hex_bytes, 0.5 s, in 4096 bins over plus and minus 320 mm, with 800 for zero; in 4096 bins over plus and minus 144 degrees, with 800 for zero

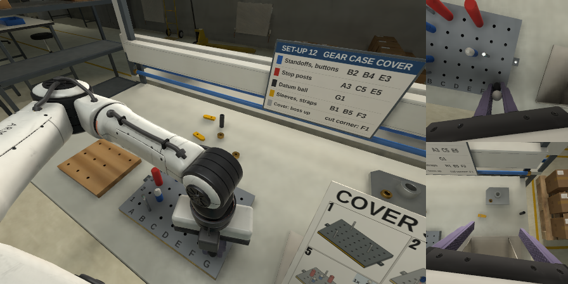R 446 188 136, 19 95 23, 77 0 -64, 128. L 0 453 148, 0 100 0, 98 0 -19, 22. Base. Camera 497, 0 67 74, 100 0 0

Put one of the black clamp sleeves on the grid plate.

80080080080080080000080080078B800800800C55800800800
